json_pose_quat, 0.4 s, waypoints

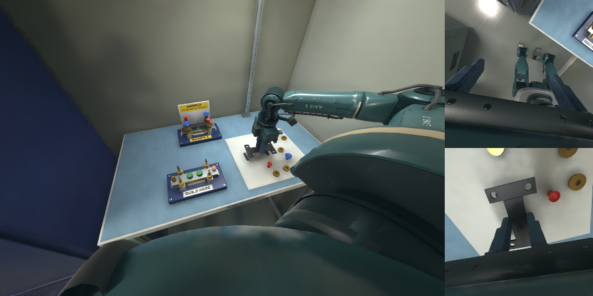R 356 -411 50, 0 0 -100, -92 39 0, 27. L 300 217 337, 0 0 -100, 0 -100 0, 110. Base. Head -34 46. Camera 96 -46 477, 58 -40 -71, -57 -82 0
{"right": {"position": [0.356, -0.411, 0.050], "rotation": [0.000, -0.550, 0.835, 0.000], "gripper": 0.027}, "left": {"position": [0.300, 0.217, 0.337], "rotation": [0.000, 1.000, 0.001, 0.000], "gripper": 0.110}, "base": [0.000, 0.000, 0.000], "head": [-0.601, 0.795]}

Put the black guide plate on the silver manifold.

{"right": {"position": [0.376, -0.274, 0.103], "rotation": [-0.001, -0.573, 0.820, 0.001], "gripper": 0.000}, "head": [-0.599, 0.794]}
